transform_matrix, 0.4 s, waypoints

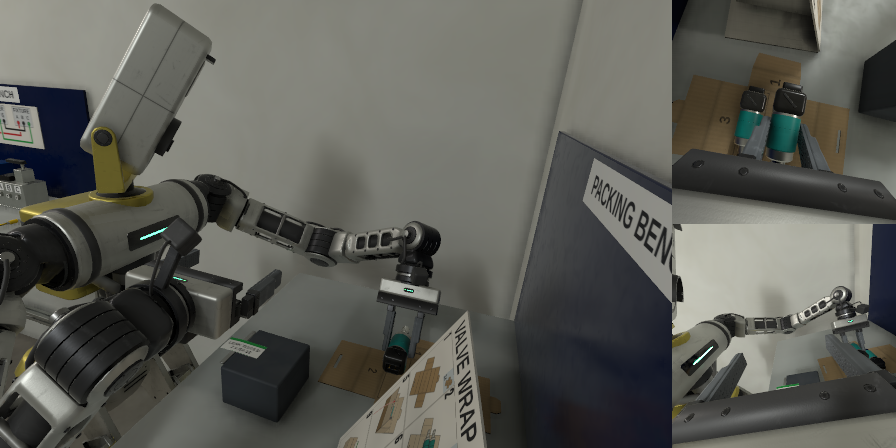R 353 -112 1152, -9 99 -10, 99 9 -7, 110. L 544 126 931, 1 -50 -87, -100 -2 0, 37. Base. Camera 637 -495 1382, -33 88 -33, 93 37 5
right matrix: 0.058 0.994 -0.094 0.353 0.109 0.087 0.990 -0.112 0.992 -0.067 -0.103 1.152; gripper: 0.110
left matrix: 0.017 -1.000 0.007 0.544 -0.868 -0.018 -0.497 0.126 0.497 0.002 -0.868 0.931; gripper: 0.037
base: 0.000 0.000 0.000

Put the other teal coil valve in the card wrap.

left matrix: 0.018 -1.000 0.007 0.544 -0.867 -0.019 -0.498 0.126 0.498 0.003 -0.867 0.896; gripper: 0.025
